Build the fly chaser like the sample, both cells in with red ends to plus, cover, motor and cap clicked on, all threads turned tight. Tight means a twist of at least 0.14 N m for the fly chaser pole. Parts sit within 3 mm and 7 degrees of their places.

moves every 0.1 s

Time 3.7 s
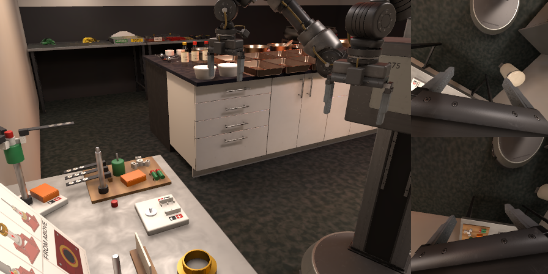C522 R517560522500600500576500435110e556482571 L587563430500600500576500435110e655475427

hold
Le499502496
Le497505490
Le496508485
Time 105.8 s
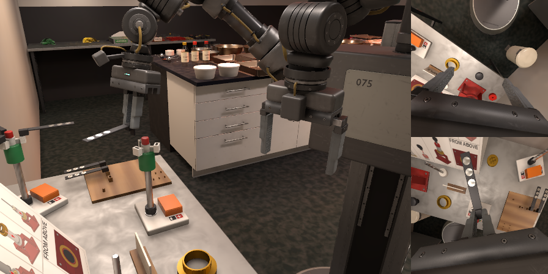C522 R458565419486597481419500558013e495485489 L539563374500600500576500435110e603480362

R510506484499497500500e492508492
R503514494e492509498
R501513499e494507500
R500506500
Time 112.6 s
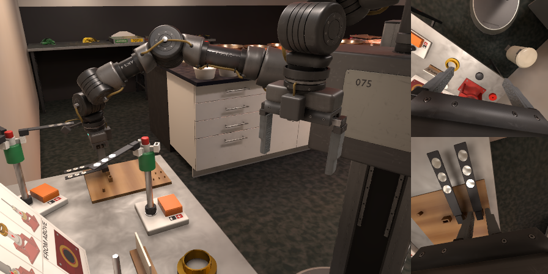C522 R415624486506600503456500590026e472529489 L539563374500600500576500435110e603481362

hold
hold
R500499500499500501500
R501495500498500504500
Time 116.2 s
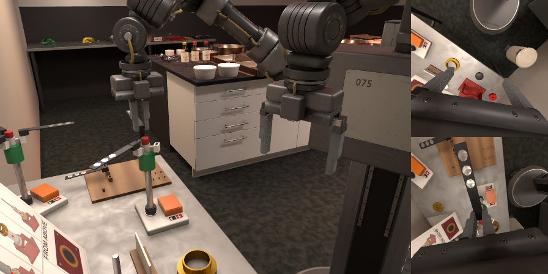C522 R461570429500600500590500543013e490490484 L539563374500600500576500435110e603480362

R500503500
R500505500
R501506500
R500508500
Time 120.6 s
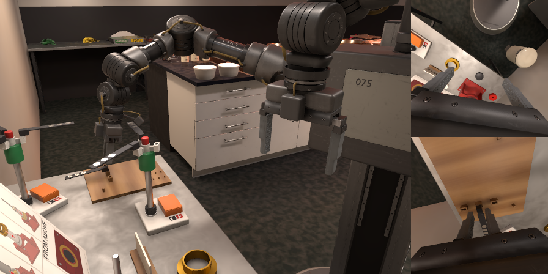C522 R421616477481598490545500410026e482524516 L539563374500600500576500435110e603480362

R495518497
R495519498
R497513498
R499506499
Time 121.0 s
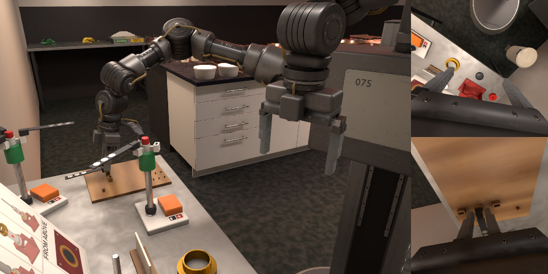C522 R420623476482598490545500410026e480526513 L538563374500600500576500435110e603480362

hold
hold
hold
R500500500501500500474
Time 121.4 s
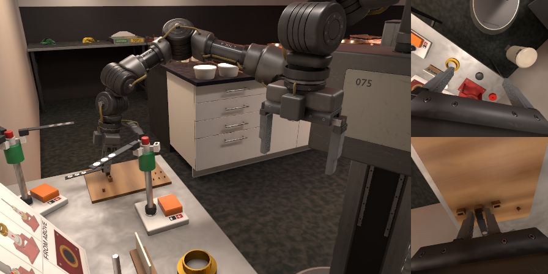C522 R420623476481598490545500410026e480526513 L539563374500600500576500435110e603480362

hold
hold
hold
hold
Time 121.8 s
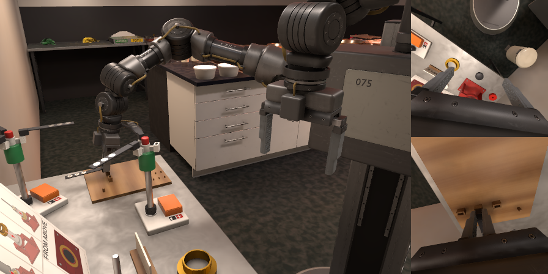C522 R420623476481598491544500410013e479526512 L539563374500600500576500435110e603480362

hold
R500499500499500501500
R501495500498500504500
R501490500497500507500
R501482500497500505500
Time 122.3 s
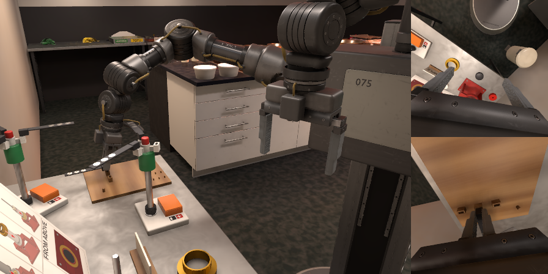C522 R420622476478597489545500410013e481527517 L538563374500600500576500435110e603480362

R501475500498499502500
R502462498500492500500
R504451495501483500500
R509443489501473500500
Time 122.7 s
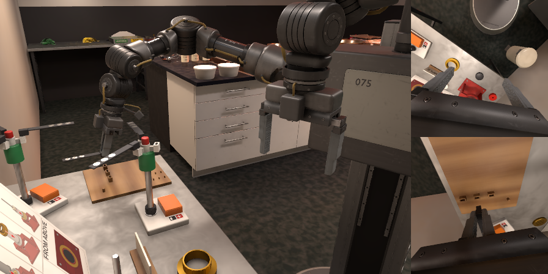C522 R420609476476596485551500414013e485522521 L538563374500600500576500435110e603480362

R516442483500464499500
R522445477500458499500
R526450472500454500500
R530457468500452500500
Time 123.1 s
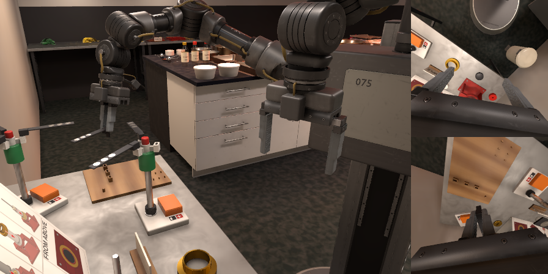C522 R428584467488596474591500459013e489508519 L539563374500600500576500435110e603480362

R532463467501451499500
R533468466501451499500
R534471465500451499500
R535474464499451500500
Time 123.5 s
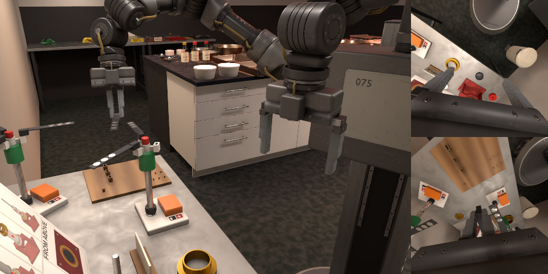C522 R442570453507596474596500527013e492494506 L539563374500600500576500435110e603480362

R536476464500452500500
R539478462500451500500
R540481460500452499500e512477453
R542487457500455499500e506487457
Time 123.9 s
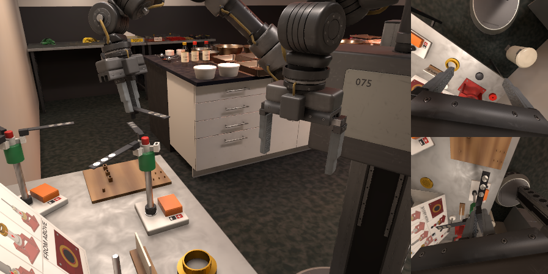C522 R455562440521596483563500577013e497482488 L539563374500600500576500435110e603480362

R540494458500460499500e500496462
R533506466500467500500e493505472
R524518475499476500500e487514482
R512523488499487499500e484518494
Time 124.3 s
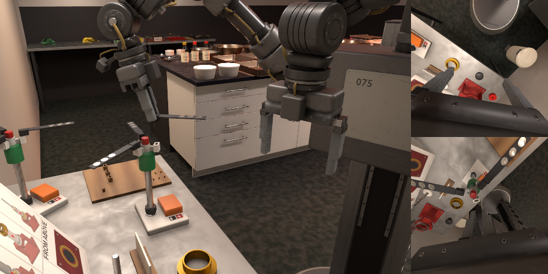C522 R470561424526596497515499599013e495483476 L539563374500600500576500435110e603480362

R504521496e485518501
R500513500e490512504
R500506501
R500501500
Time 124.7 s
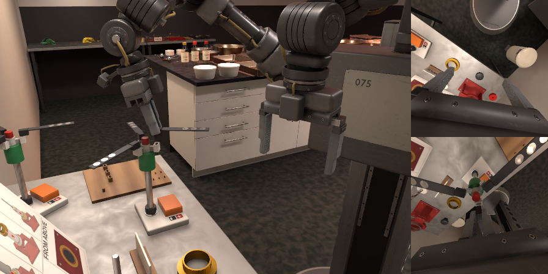C522 R472569422528596498508500600013e491489476 L538563374500600500576500435110e603480362

hold
R500500500
hold
hold
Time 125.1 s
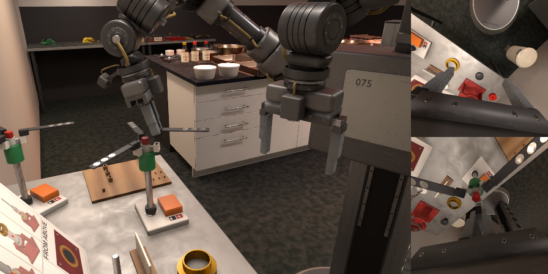C522 R472569422528596498508500600013e490489476 L539563374500600500576500435110e603480362

hold
hold
hold
R500502500
R500505500500499501500
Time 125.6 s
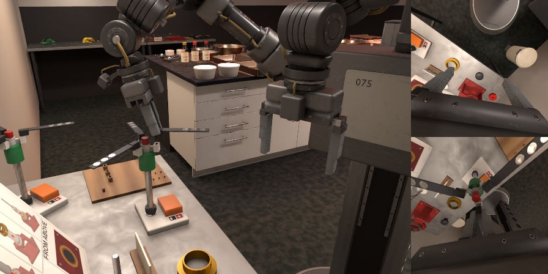C522 R472569422528596498508500600013e490489476 L539563374500600500576500435110e603480362

R500506500
R500506500
R501508500
R501509500
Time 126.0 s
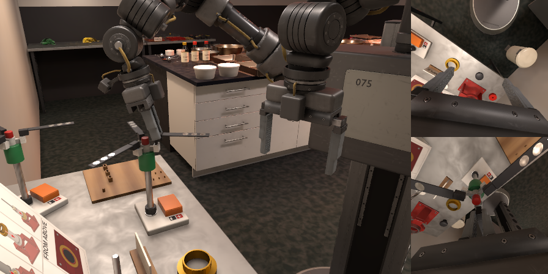C522 R472573422527596498507500600013e489490476 L539563374500600500576500435110e603480362

R500509500
R500507500
hold
hold
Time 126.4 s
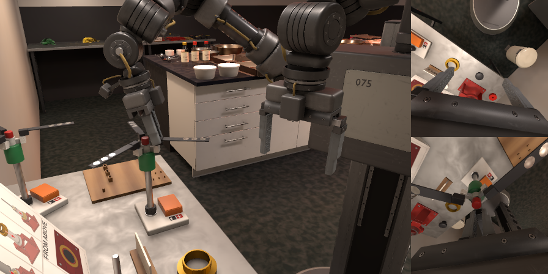C522 R472575422527596498507500600013e488492477 L539563374500600500576500435110e603480362

hold
R500500500500500500511
hold
hold
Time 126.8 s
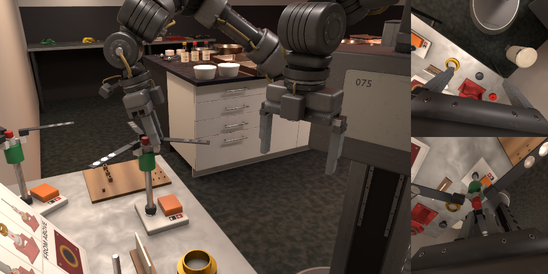C522 R472575422527596498507500600024e488492477 L539563374500600500576500435110e603480362

hold
R498491501
R494476501
R495463502
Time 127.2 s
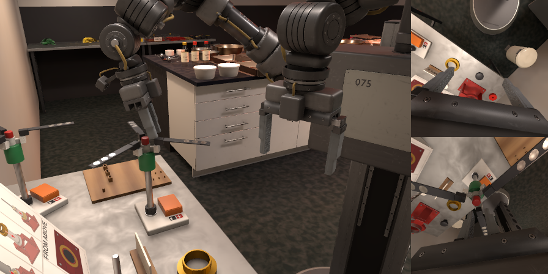C522 R470569422527596498507500600024e490489476 L538563374500600500576500435110e603480362

R504457505
R516460509
R527466513
R529475513
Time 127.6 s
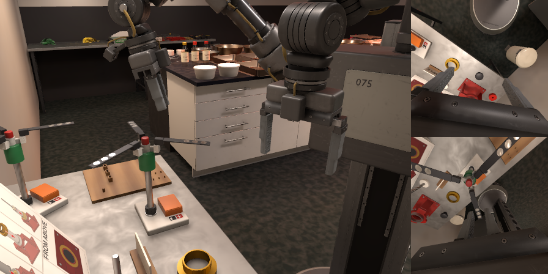C522 R478554426527596498507500600024e498480479 L539563374500600500576500435110e603480362

R524483510
R514491505
R506496502
R501499500
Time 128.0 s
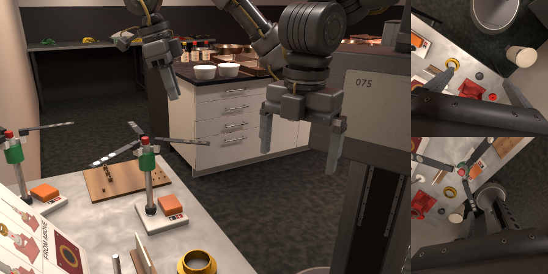C522 R483550428527596498507500600024e501478484 L539563374500600500576500435110e603480362

hold
hold
hold
hold
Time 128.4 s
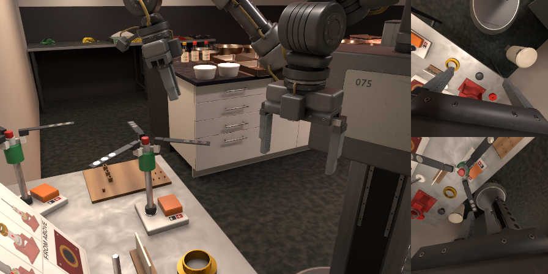C522 R483550428527596498507500600024e501478484 L539563374500600500576500435110e603480362

hold
hold
hold
hold
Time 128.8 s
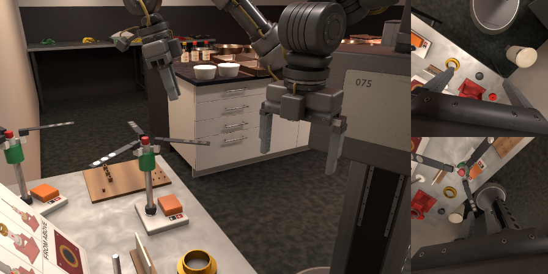C522 R483550428527596498507500600024e501478484 L539563374500600500576500435110e603480362

done
